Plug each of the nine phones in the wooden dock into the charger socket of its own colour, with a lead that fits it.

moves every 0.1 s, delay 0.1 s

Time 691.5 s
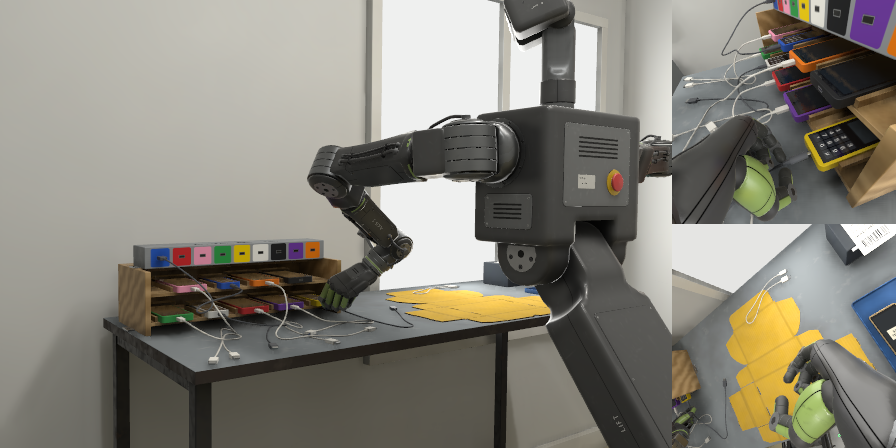C503 R630511709428541445495577564008t517531607i518564608m507543574r490540566l478539559e704479651 L504573638474589537582500558000t517464607i519443608m506457574r490460566l478461559e503491583

Li500505500
Li500505499
Li500506499
Li501505498
Li501505498
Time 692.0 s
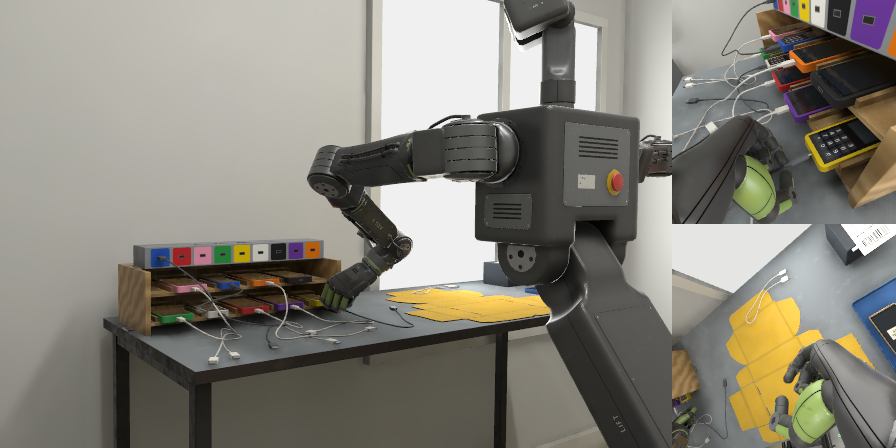C503 R630511709428541445495577564008t517531607i518564608m507543574r490540566l478539559e704479651 L504573638474589537582500558001t517468607i519448609m506457574r490460566l478461559e503491583

Lt501494497i501506496m500500499r500500499
L500499501t500495500i500501499m500500501r499500500
L499498503
L498497505t500496501r500500501
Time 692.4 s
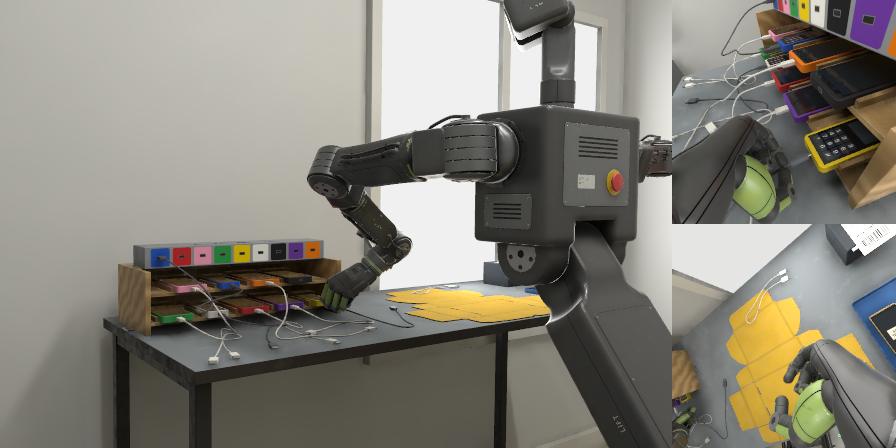C503 R630511709428541445495577564008t517531607i518564608m507543574r490540566l478539559e704479651 L504573638474589537582500558000t517464606i519449608m506457574r490460566l478461559e503491583

L497498506t500496500
L495498507t500495500i500501500
L494498509t501495500i500501500
L494498511i500501500
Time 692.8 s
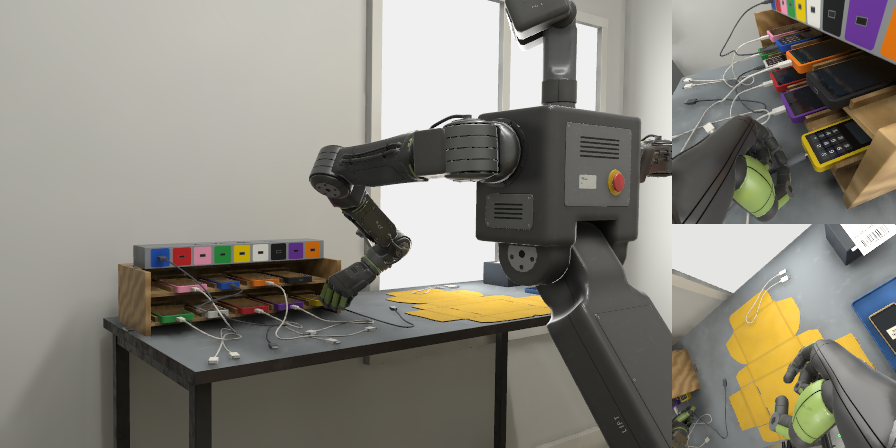C503 R631511708428541445495577564008t517531607i518564608m507543574r490540566l478539559e704479651 L504573639474589536581500558000t516461606i519447608m506457575r490460566l478461559e504491584

L494498512t502495500
L495499510t504492495i502511493m500500498r500500499l501500499
Lt506484489i505520486m500500497r500500497l501500497
L498497502t505478483i506524481m500500497
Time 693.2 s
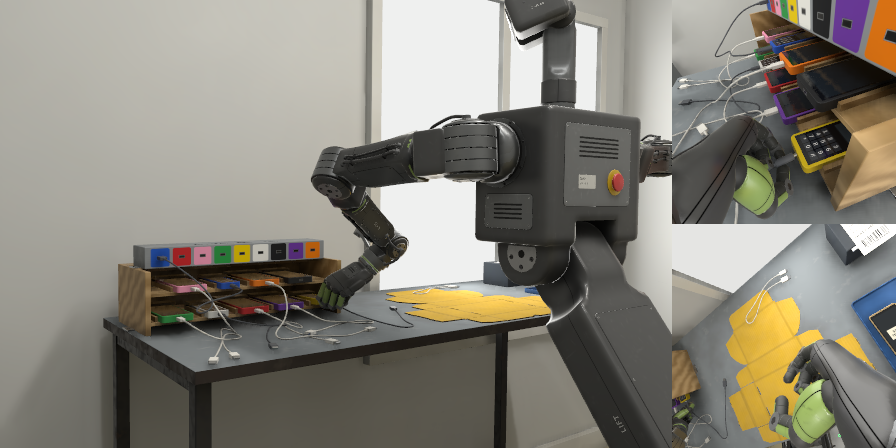C503 R630511709428541445495577564008t517531607i518564608m507543574r490540566l478539559e704479651 L502573643474589536582500558000t516458606i519446609m506457572r490460565l479461559e505492585

Li505521483m500500497r500500497
Lm500500497r500500497l500500498
Lm500500497l500500498
Lm500500497r500500497l500499498
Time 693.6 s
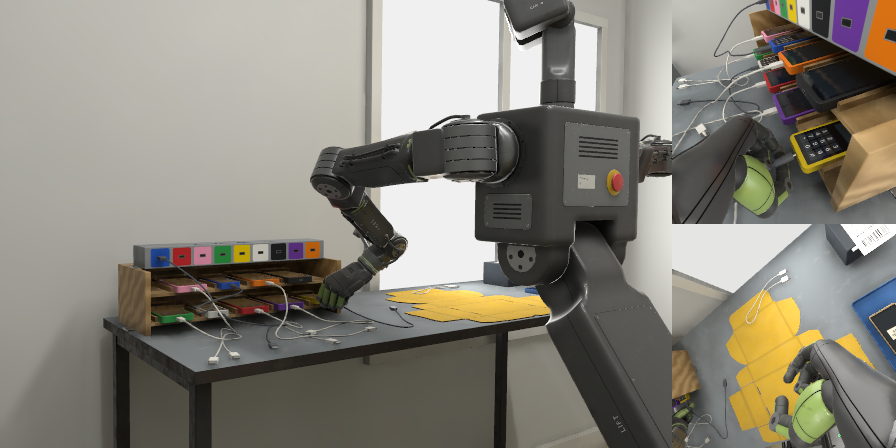C503 R630511709428541445495577564008t517531607i518564608m507543574r490540566l478539559e704479651 L502573643474589537582500558000t516458606i519449608m506455568r490460561l479461555e505492585

L499496499m500500497l501499498
L499496497m500500497r500499497l500499498
L499497497l500499498
Lt505480485i505519484
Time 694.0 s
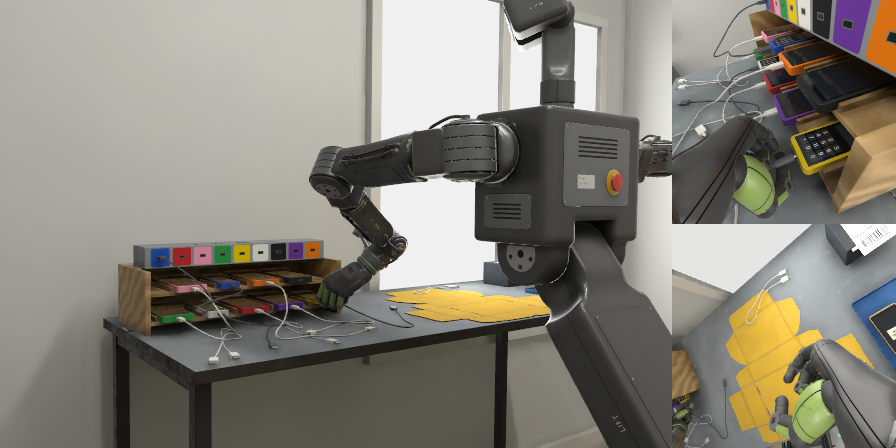C503 R630511709428541445495577564008t517531607i518564608m507543574r490540566l478539559e704479651 L502573642474589537582500557000t516458606i519449608m506454565r490459558l479459553e504491584

Lt503488491i502511490m500501501r500501502l501501501
Lt502501498i500498497m500501504l500500503
Lt501509501i499490500m500502508r500501506l500501504
Lt501510501i498490500m500503507r500500506
Lt501508501i499492501m500501507r499500505
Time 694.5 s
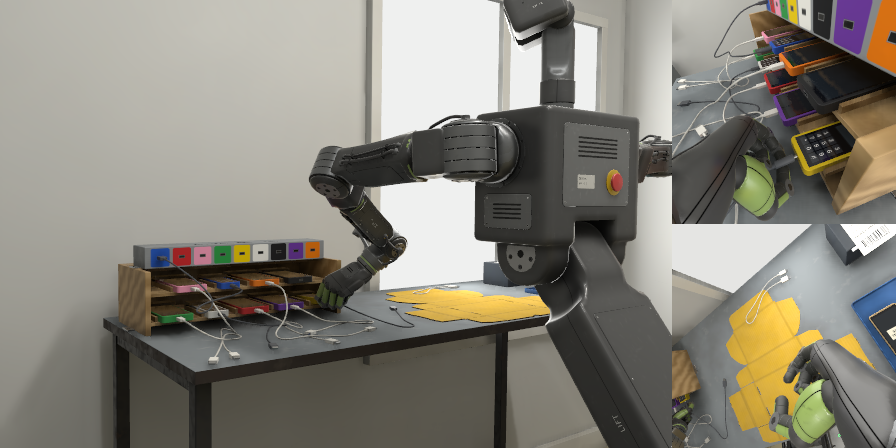C503 R630511709428541445495577564008t517531607i518564608m507543574r490540566l478539559e704479651 L502573642474589537582500558000t517464607i519443607m506456570r491460562l479460556e504491584

Lt500504500i499496500l500500502
Lt500501500i500499500m500499501
L501499498t500499500l500500502
L502495496
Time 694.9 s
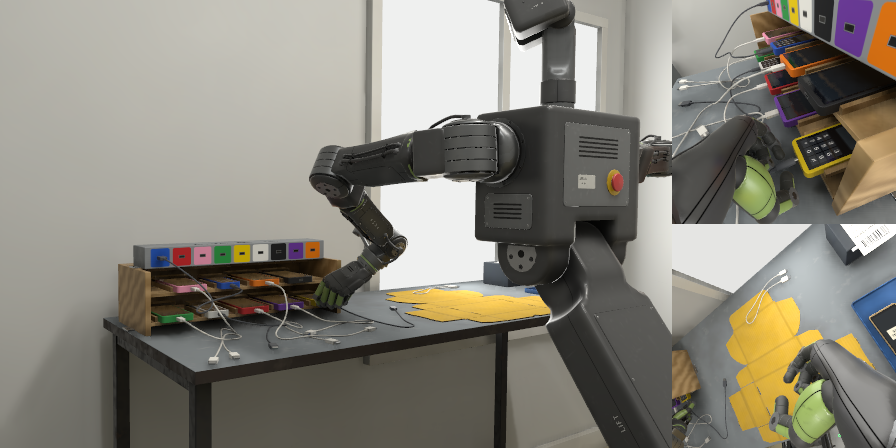C503 R630511709428541445495577564008t517531607i518564608m507543574r490540566l478539559e704479651 L501573642474589537582500558007t518469607i518438608m506456575r490460566l478460558e504491584

L503491494
L505490491
L505491490l501501501
L502494494
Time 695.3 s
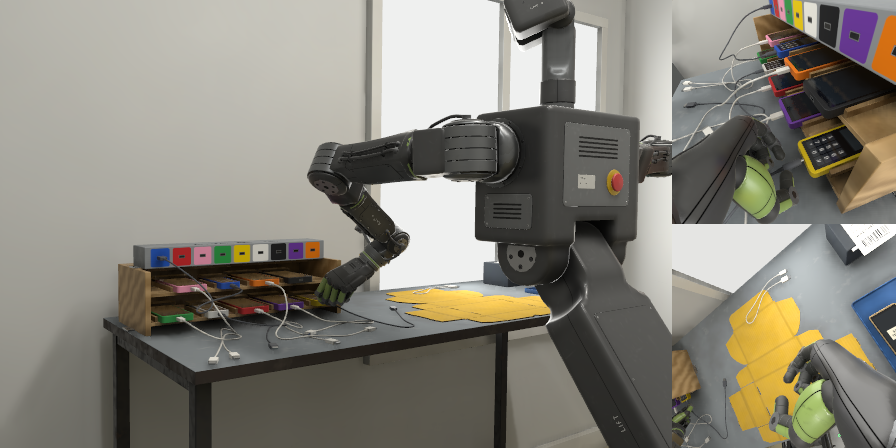C503 R630511709428541445495577564008t517531607i518564608m507543574r490540566l478539559e704479651 L503569639474589537582500558006t518468607i518438608m506456575r490460566l478460559e503489583

hold
hold
L500504498
L501508498
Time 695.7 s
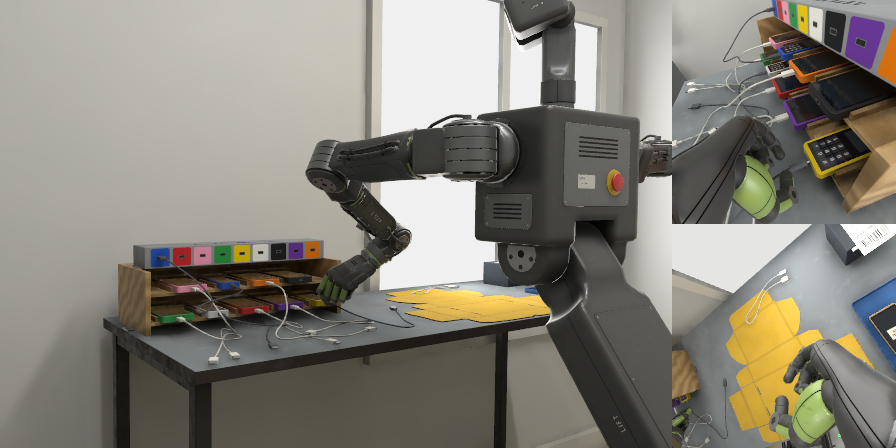C503 R630511709428541445495577564008t517531607i518564608m507543574r490540566l478539559e704479651 L504568639474589537582500558006t518468607i518438608m506456575r490460566l479461559e503488582

L500509498
L500508498
L500505498
hold
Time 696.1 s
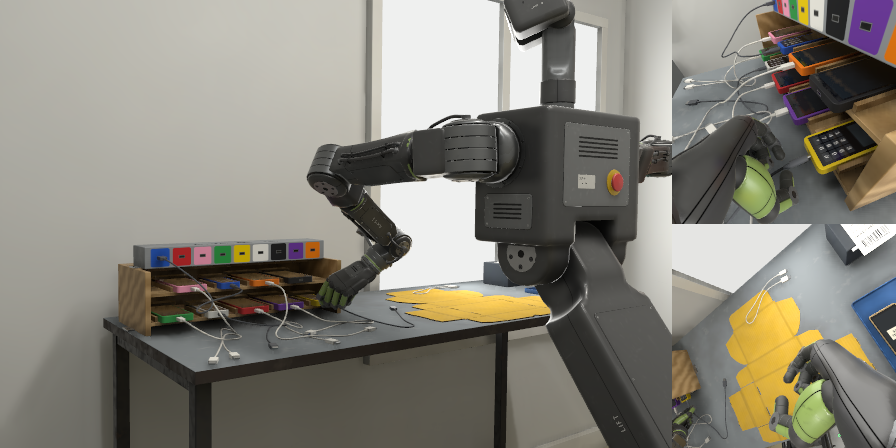C503 R630511709428541445495577564008t517531607i518564608m507543574r490540566l478539559e704479651 L504572638474589537582500558006t518468607i518438608m506456575r490460566l479461559e503491583

hold
Lt500496499i500505500
hold
Lt500496500i501505500
Li501505500
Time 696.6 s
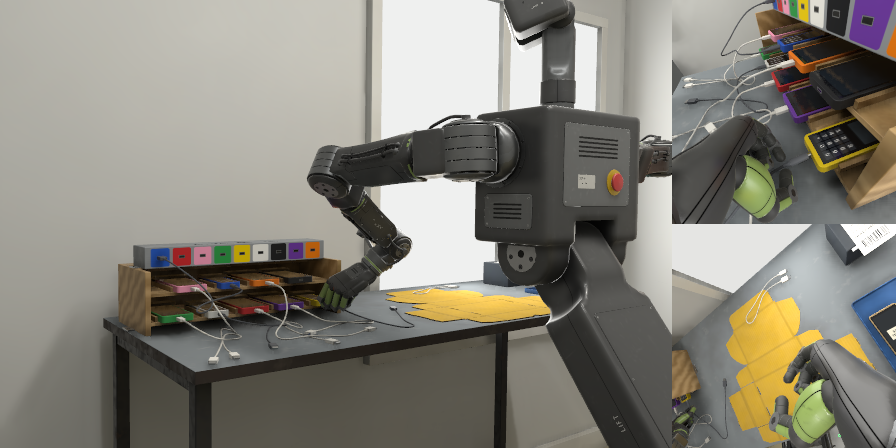C503 R630511709428541445495577564008t517531607i518564608m507543574r490540566l478539559e704479651 L504573638474589537582500558000t518465606i518442608m506456575r490460566l479461559e503491583

Li501505500
Lt500498500i500505500
Lt500498500i500505500
Lt500496500i500505499
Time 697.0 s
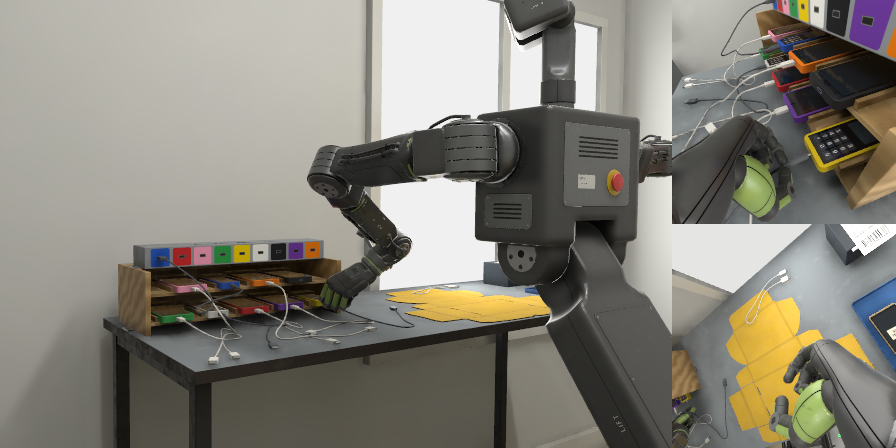C503 R630511709428541445495577564008t517531607i518564608m507543574r490540566l478539559e704479651 L504573638474589537582500558000t518463607i519447608m506456575r490460566l479461559e503491583

Lt500495499i501505498
Lt500494499i500501499
L500500499t501492495i502509494m500500498r500499499l500500499
Lt503484489i504516488m500500497r500500497l500500497
Lt504478483i505522482m500500497l501500497
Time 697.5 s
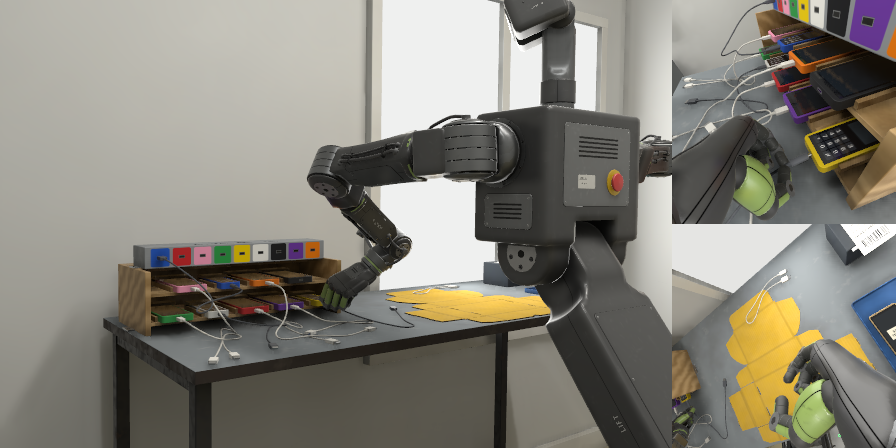C503 R630511709428541445495577564008t517531607i518564608m507543574r490540566l478539559e704479651 L504573638474589537582500558000t517460606i519449608m506456573r490460566l479461559e503491583

L499498501t504479485m500500497r500500497
L498497504m500500497r500500497l501499498
L497497506m500500497l501500498
L496498508m500500497r500500497l500500498
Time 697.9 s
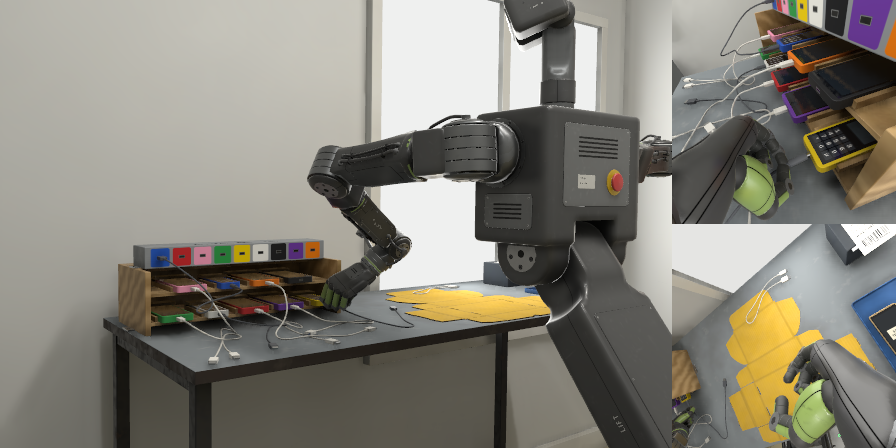C503 R630511709428541445495577564008t517531607i518564608m507543574r490540566l478539559e704479651 L504573639474589536582500558000t517459605i520451607m506456569r490460562l479460555e504491583

L494498510m500500497r500499497l500500498
L493498513m500500497l500500498
L492497515m500500497r500499497l500499498
L491497516m500500497r500499498
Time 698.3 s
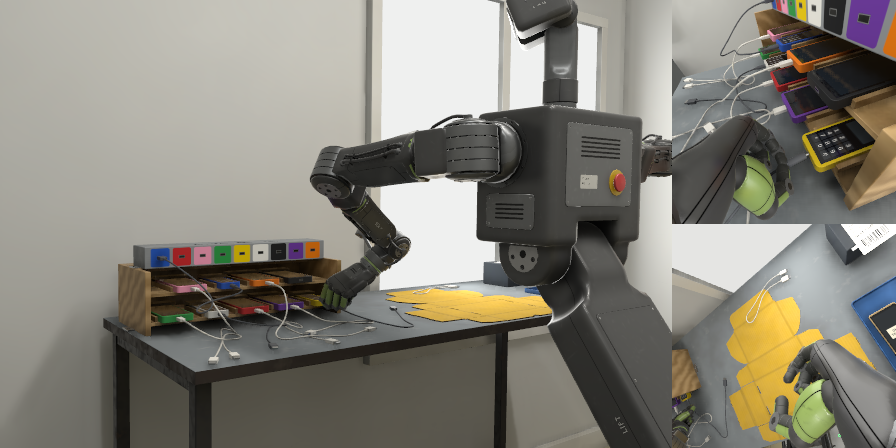C503 R631511708428541445495576564008t517531607i518564608m507543574r490540566l478539559e704479652 L503573639474590536581500558000t517459605i520450606m507456566r490460559l479460553e504492584

L490497515m500499498l500499499
L489498515r500499499l500499499
L490498515m500499499r500499499l500499499
L492499516r500499499
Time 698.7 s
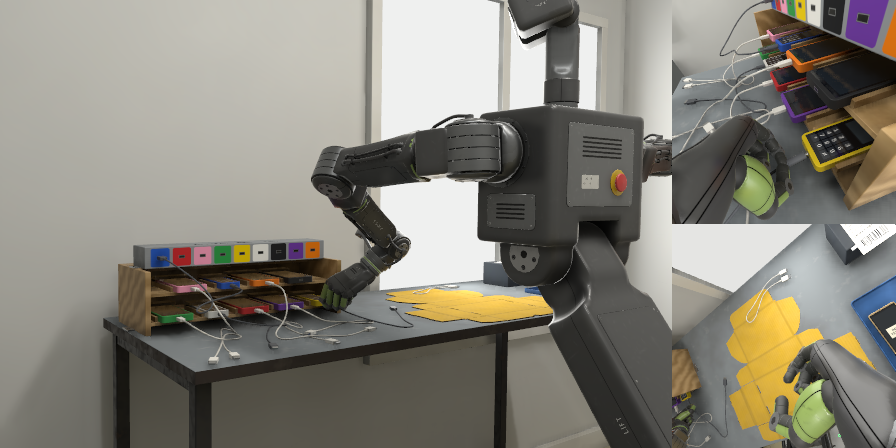C503 R631511708428541445494576564008t517531607i518564608m507543574r490540566l478539559e703479652 L503573639474590536582500558000t517458605i520450606m507455563r490459557l478459552e505492584

L495498514i505520485r500499499
L495496514
L493496513
L492496512
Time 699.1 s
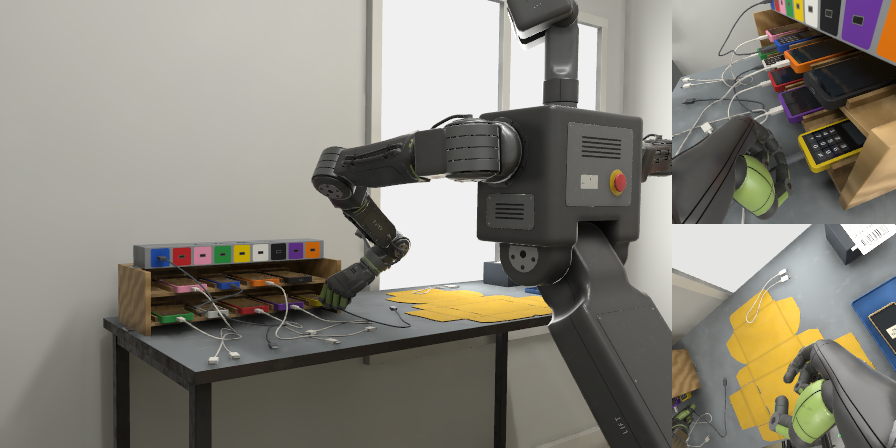C503 R631511708428541445495576564008t517531607i518564608m507543574r490540566l478539559e703479652 L503573640474589536581500558000t517458605i519450606m507455563r490458556l478458551e505492584

L492497512
hold
hold
L495497507
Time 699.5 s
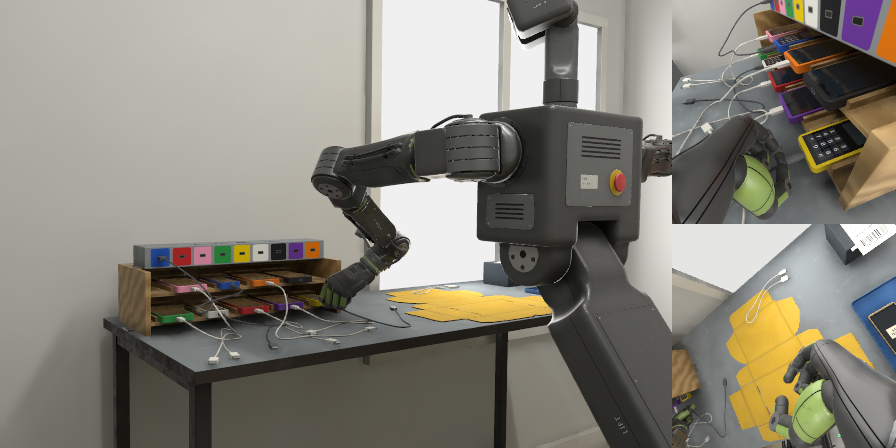C503 R631511708428541445495576564008t517531607i518564608m507543574r490540566l478539559e703479652 L503573640474589536581500558000t517458605i519450607m507455563r490458556l478458551e505492584

L497497502
L498498499
L500498497
Lt504487491i503513490m500500502r500500502l500501501
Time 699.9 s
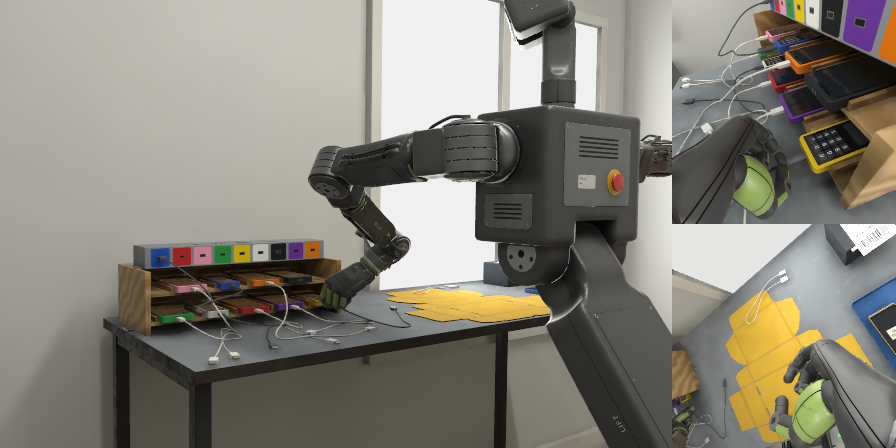C503 R630511709428541445495577564008t517531607i518564608m507543574r490540566l478539559e704479652 L503573640474589537582500558000t516458605i520450607m507455563r490458556l478458551e504492584

Lt502499498i500499498m500501506r500502506l501502505
Lt501508501i498489501m500503508
Lt501510502i498488501m500501508r500501507
Lt501510502i498490501l500500502
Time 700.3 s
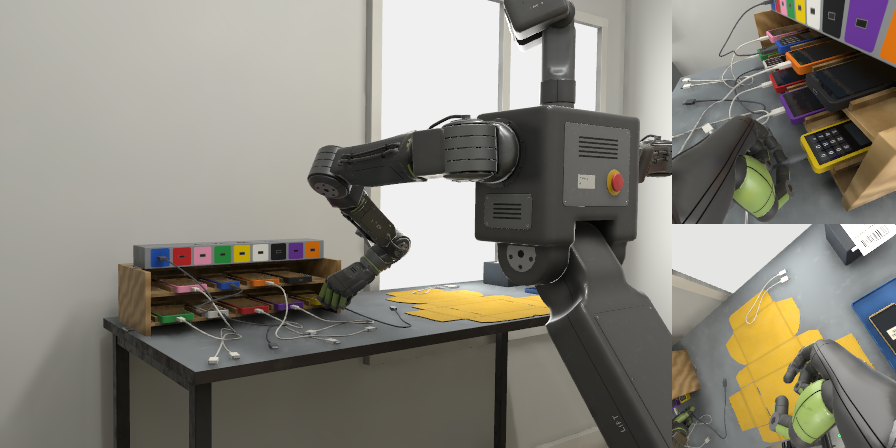C503 R630511709428541445495577564008t517531607i518564608m507543574r490540566l478539559e704479651 L503573640474589537582500558000t517464605i518441607m507457571r490460562l479461556e504491583

Lt500504501i499496500m499499503r500500504l500500502
Li500500501m499500502
L500499497t500499500i500501500l500500502
L501495496i500501500m500500501
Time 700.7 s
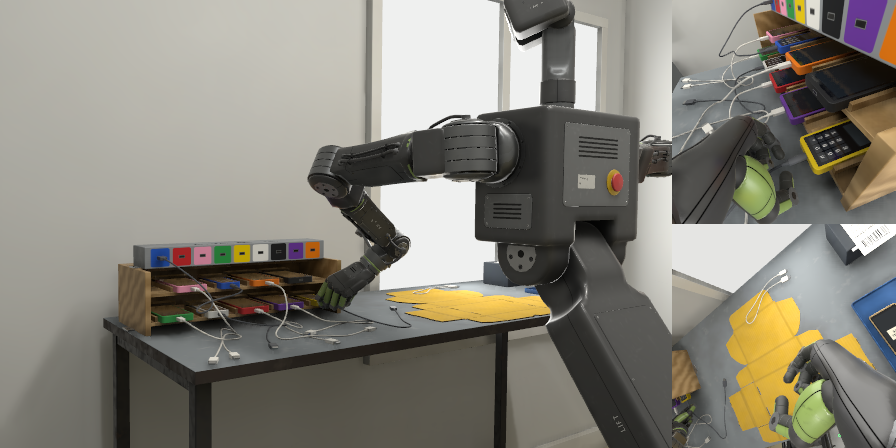C503 R630511709428541445495577564008t517531607i518564608m507543574r490540566l478539559e704479651 L503573640474589537582500558006t517468606i518437608m506457574r490460566l478461558e504491583

L502492494
L505490492l501500501
L506491491
L503494494
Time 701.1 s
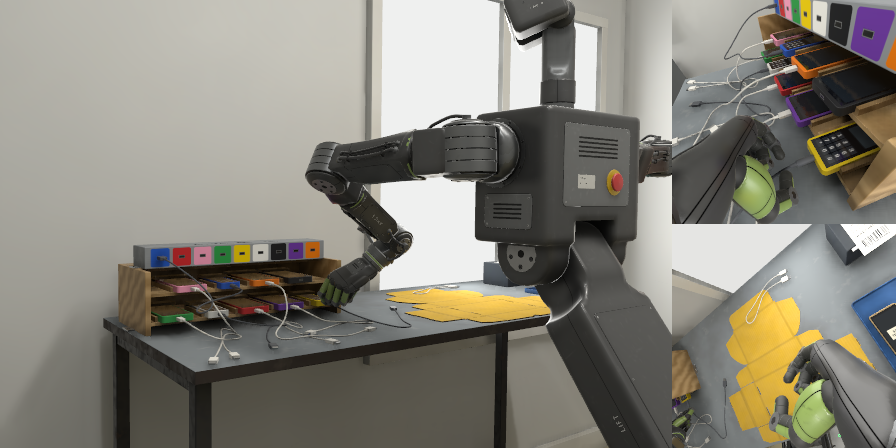C503 R630511709428541445495577564008t517531607i518564608m507543574r490540566l478539559e704479651 L505569637474589537582500558006t517468606i518438608m506457574r490460566l479461559e502489582

L501497497
hold
hold
L505497490
L511494481
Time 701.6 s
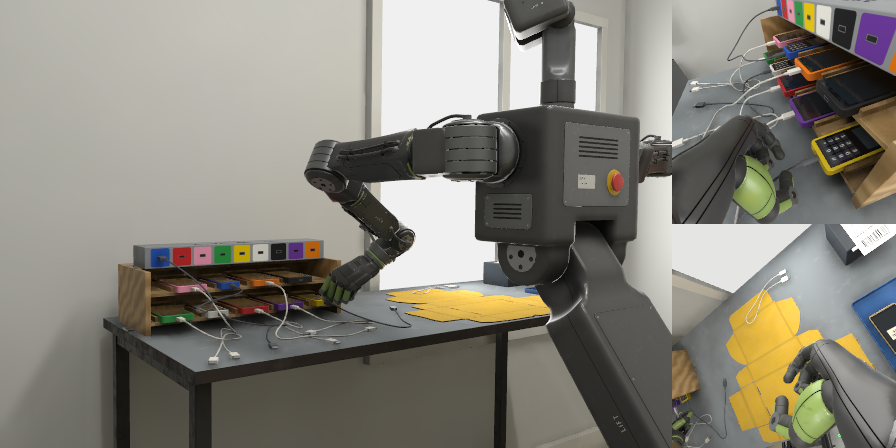C503 R630511709428541445495577564008t517531607i518564608m507543574r490540566l478539559e704479651 L505568636474589537582500558006t517468606i518438608m506457574r490460566l479461559e502489582

L509489476501501499500
L502485474502503496500
L485475472505508490500
L470467470507514485500
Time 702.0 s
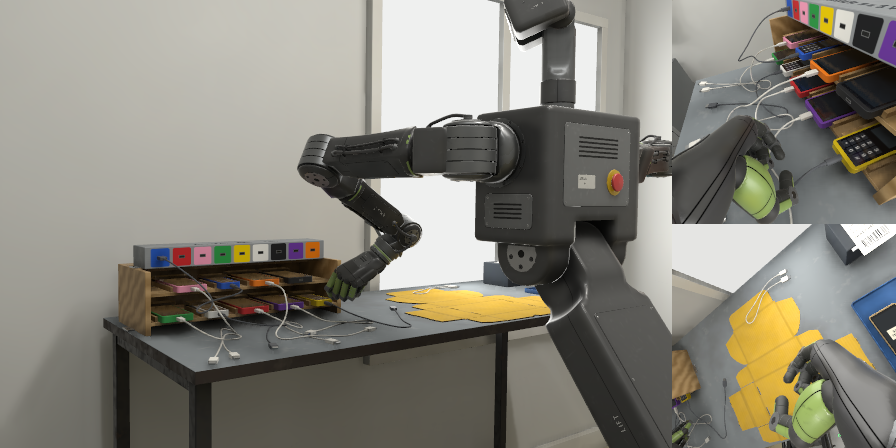C503 R630511709428541445495577564008t517531607i518564608m507543574r490540566l478539559e704479651 L508563626479589540584495554006t517468606i518438608m506457574r490460566l479461559e493482569

L462463469508516483500
L460462469509516482500
L459461470509516482500
L458461471509517482500
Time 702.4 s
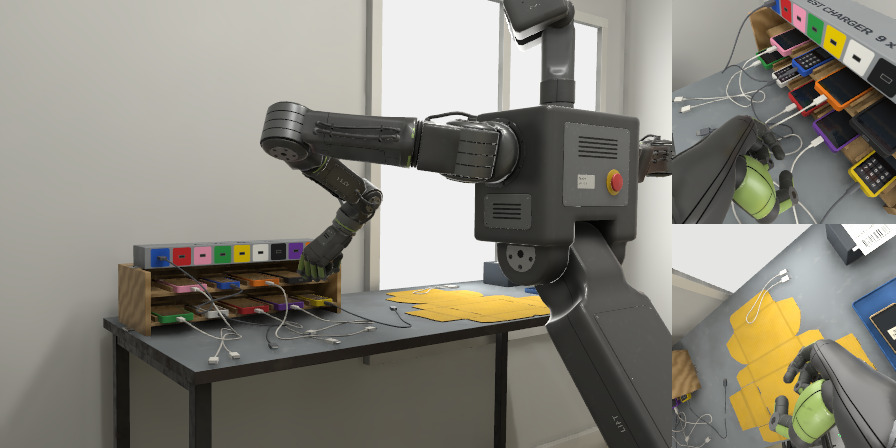C503 R630511709428541445495577564008t517531607i518564608m507543574r490540566l478539559e704479651 L493546613514584553589466531006t517468606i518438608m506457574r490460566l479461559e483474524

L458462472509517482500
L459463472509517482500
L460464473509517483500
L462464474509516483500
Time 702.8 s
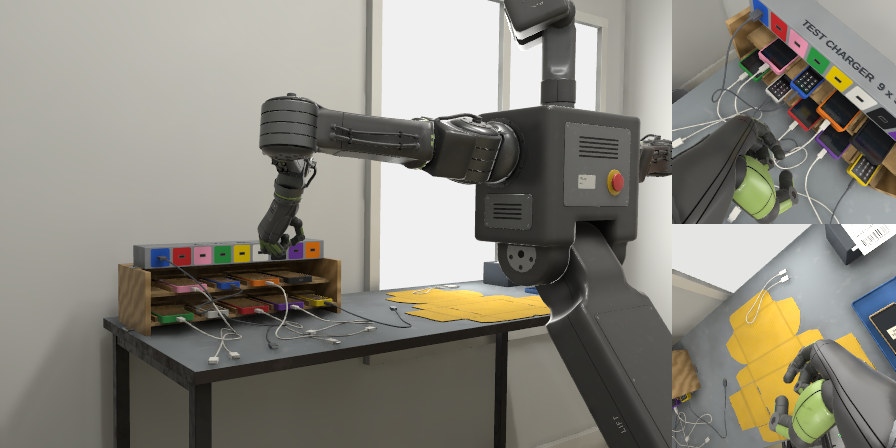C503 R630511709428541445495577564008t517531607i518564608m507543574r490540566l478539559e704479652 L476529601548567556580440502006t517468606i518438608m506457574r490460566l479461559e488479498

L468468477508515485500
L475474482507513488500
L480479486506510490500
L484482489505508492500e496492512
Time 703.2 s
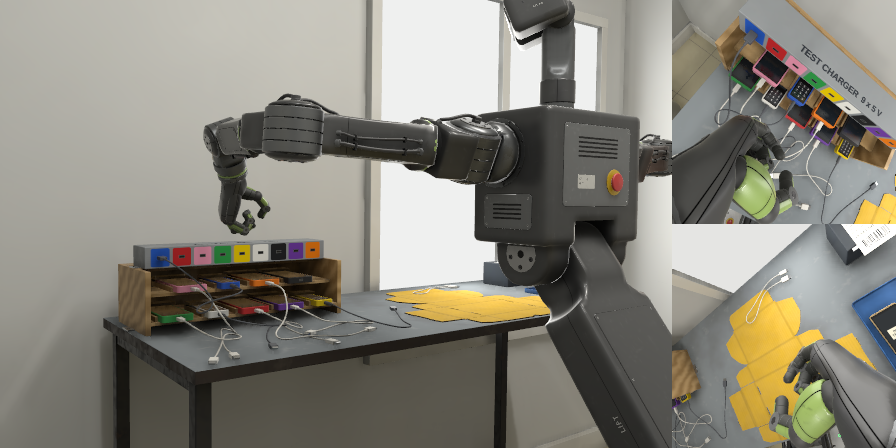C503 R630511709428541445495577564008t517531607i518564608m507543574r490540566l478539559e704479652 L464516593569550552566427481006t517468606i518438608m506457574r490460566l479461559e488479498

L490489492503505495500
hold
L501499499
hold
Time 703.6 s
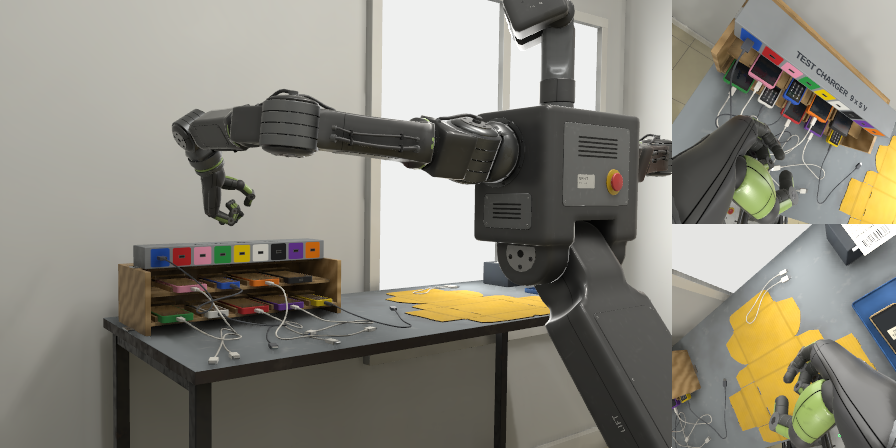C503 R630511709428541445495577564008t517531607i518564608m507543574r490540566l478539559e704479651 L459511590577541548558423473006t517468606i518438608m506457574r490460566l479461559e487477502

hold
hold
hold
L502499500
hold
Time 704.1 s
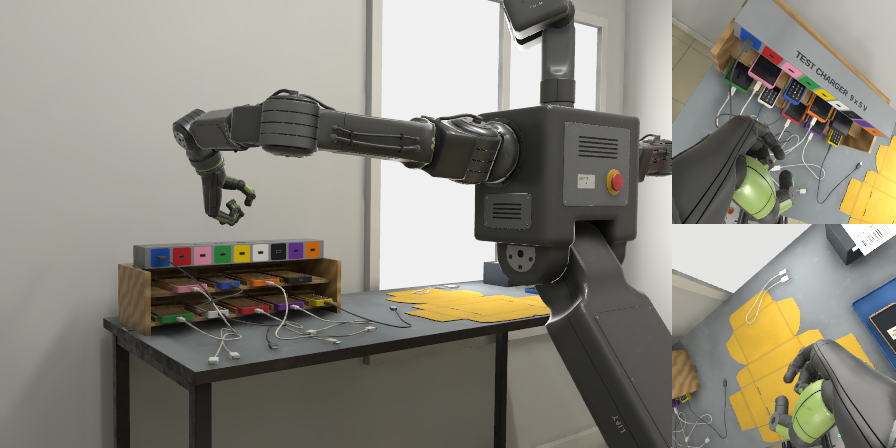C503 R630511709428541445495577564008t517531607i518564608m507543574r490540566l478539559e704479651 L459511590577541548558423473006t517468606i518438608m506457574r490460566l479461559e487477502

L501499499
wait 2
B500499501
B498493506
B496484514
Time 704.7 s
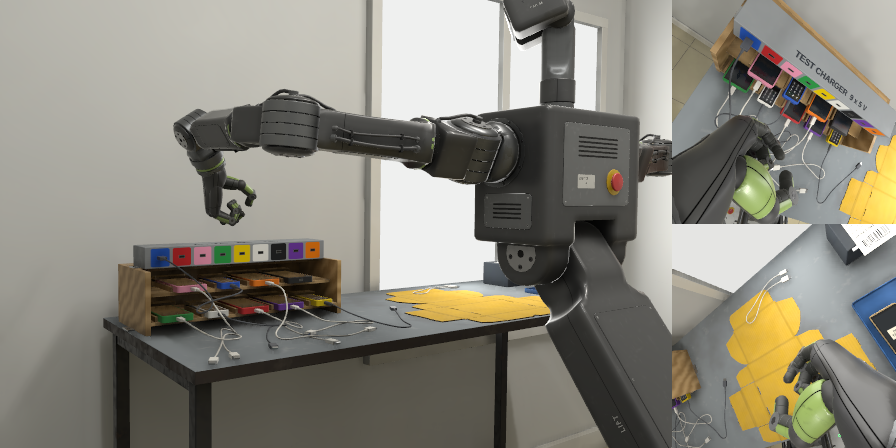C503 R630511709428541445495577564008t517531607i518564608m507543574r490540566l478539559e704479652 L460511590577541549558423473006t517468606i518438608m506457574r490460566l479461559e487477502

B494474522
B492465529
B490457535
B488451541
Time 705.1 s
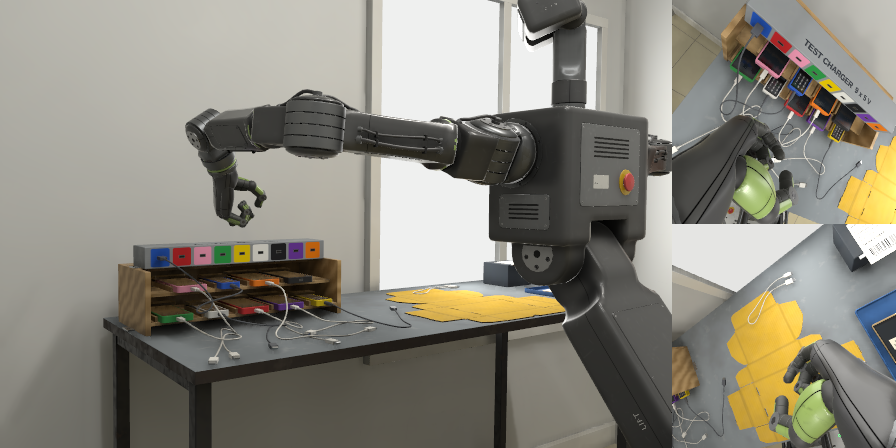C503 R630511713431542440491576564008t517531607i518564608m507543574r490540566l478539559e707479661 L467512584574541553560423476006t517468606i518438608m506457574r490460566l479461559e501477498

B488446545
B488442549
B487439551
B487438552
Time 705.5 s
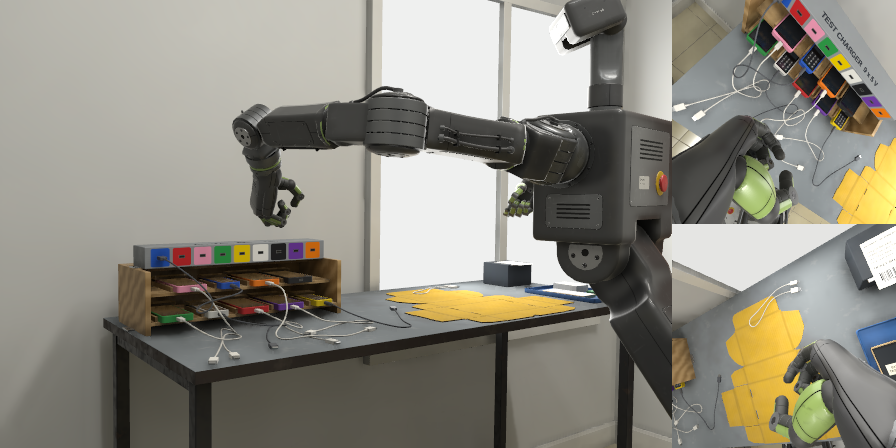C503 R630511724440542431482576562008t517531607i518564608m507543574r490540566l478539559e714479683 L487511573566541563563423485006t517468606i518438608m506457574r490460566l479461559e531477493

B487438552
B487440551
B488444548
B489448543
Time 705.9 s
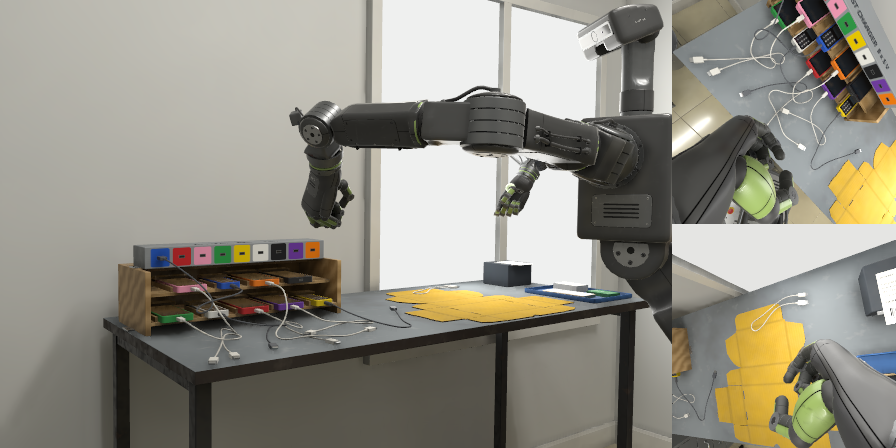C503 R628511737452541423472577558008t517531607i518564608m507543574r490540566l478539559e717479709 L511511565555541573564424495006t517468606i518438608m506457574r490460566l479461559e568477492

B490454538
B491462533
B493470526
B495479518
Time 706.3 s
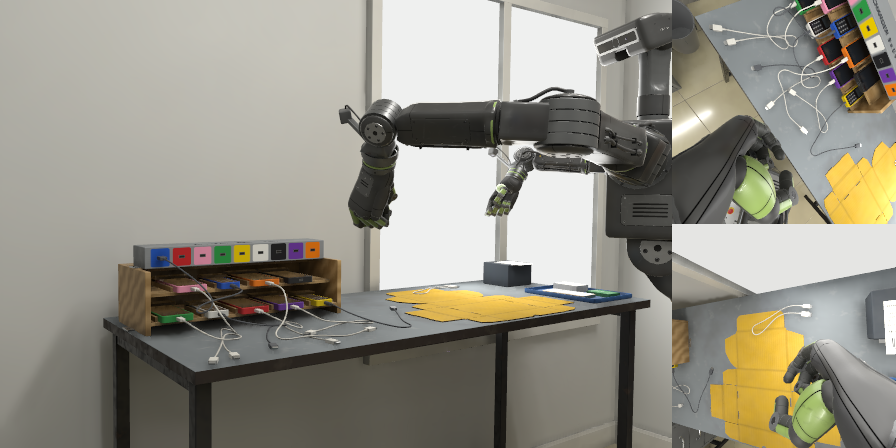C503 R625511747463541417465577554008t517531607i518564608m507543574r490540566l478539559e716479732 L531511562545542579564424504006t517468606i518438608m506457574r490460566l479461559e598477497

B497488510
hold
hold
hold
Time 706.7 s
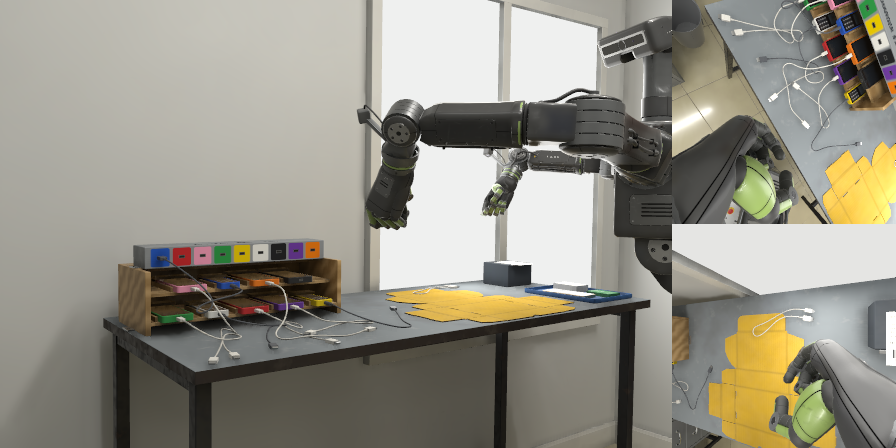C503 R624511749465541416464577553008t517531607i518564608m507543574r490540566l478539559e716479735 L535511561543542580564424505006t517468606i518438608m506457574r490460566l479461559e603477498

hold
hold
R495507498504501499500
R486515495508502498500
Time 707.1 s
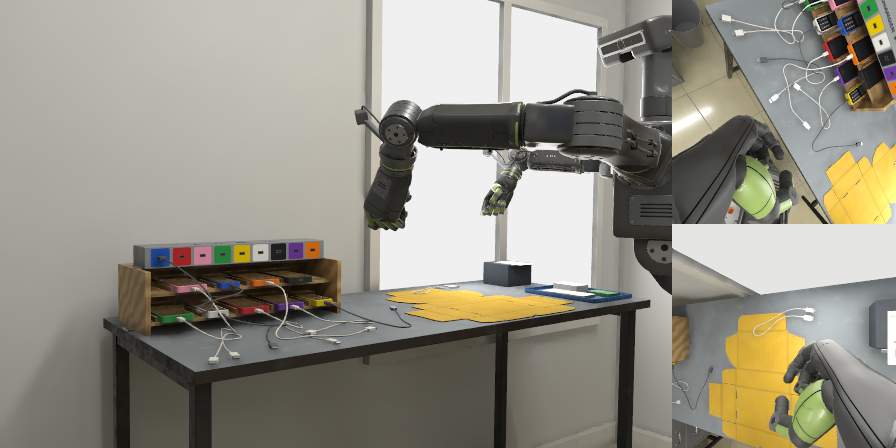C503 R623512748465542417464576554008t517531607i518564608m507543574r490540566l478539559e715479735 L534511560543541580564423505006t517468606i518438608m506457574r490460566l479461559e602477498

R480522492511503496500
R476526490514504495500
R470533487518505495500
R465539486521506494500
